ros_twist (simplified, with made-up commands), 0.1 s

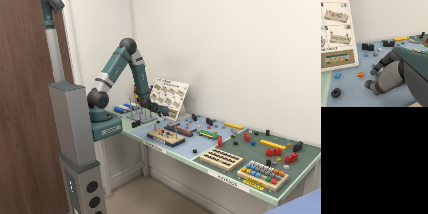R 557 53 954, 40 50 -77, 78 -62 1, 8, tips 15 30 124, 16 63 126, 7 44 74. Base. Camera -501 -1167 1518, 62 73 -30, 75 -66 -6

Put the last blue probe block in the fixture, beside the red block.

twist: {linear: {x: 0.000, y: 0.000, z: 0.000}, angular: {x: 0.00, y: 0.00, z: 0.00}}
gripper: {position: 0.008}
thumb: {thumb_x: 0.000, thumb_y: 0.000, thumb_z: 0.000}
index: {index_x: 0.000, index_y: 0.000, index_z: 0.000}
middle: {middle_x: 0.000, middle_y: 0.000, middle_z: 0.000}
cmd_vel: {linear: {x: 0.054, y: 0.000}, angular: {z: 0.00}}
